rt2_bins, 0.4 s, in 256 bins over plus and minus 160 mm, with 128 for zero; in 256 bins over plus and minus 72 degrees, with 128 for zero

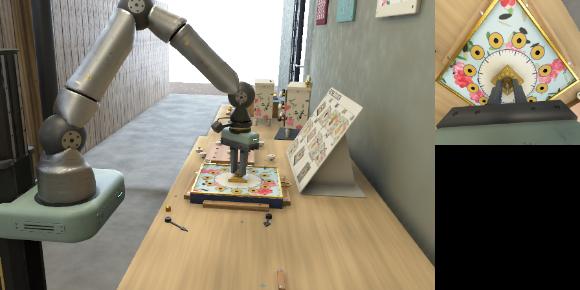R 488 166 60, 0 0 -100, -77 64 0, 23. Base. Camera 519 -937 453, -8 96 -28, 100 9 3

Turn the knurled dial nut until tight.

0 128 128 129 128 128 75 215 128 128 128
